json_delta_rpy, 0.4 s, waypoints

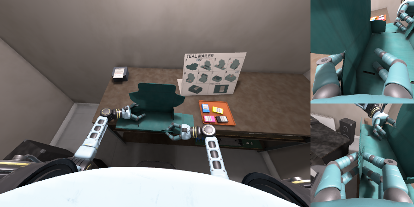R 332 -63 835, 11 91 -41, 97 -2 23, 3, tips 19 -12 127, 19 7 126, -19 5 125, -19 -12 127. L 465 116 837, 34 -90 -27, -93 -29 -22, 54, tips 19 35 131, 19 -35 131, -19 -36 132, -19 34 131. Base. Head 4 56. Camera 117 2 1454, 56 4 -83, 6 -100 0

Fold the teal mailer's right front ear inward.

{"right": {"position": {"x": 5.6, "y": -5.2, "z": 0.4}, "rotation": {"roll": 0.5, "pitch": 0.9, "yaw": 0.0}, "grip": 0.00, "thumb": {"thumb_x": 0.0, "thumb_y": 3.1, "thumb_z": -1.1}, "index": {"index_x": 0.0, "index_y": -4.2, "index_z": -2.0}, "middle": {"middle_x": 0.0, "middle_y": -3.6, "middle_z": -1.9}, "ring": {"ring_x": 0.0, "ring_y": 5.8, "ring_z": -1.9}}, "left": {"position": {"x": 0.5, "y": -3.0, "z": -10.1}, "rotation": {"roll": 0.6, "pitch": -1.1, "yaw": 0.6}, "grip": 0.45, "thumb": {"thumb_x": 0.0, "thumb_y": 0.2, "thumb_z": 0.0}, "index": {"index_x": 0.0, "index_y": 3.8, "index_z": -0.1}, "middle": {"middle_x": 0.0, "middle_y": 0.0, "middle_z": 0.2}, "ring": {"ring_x": 0.0, "ring_y": 16.9, "ring_z": 0.0}}, "base": {"forward": -0.1, "left": 0.2, "turn_left": 0.0}}
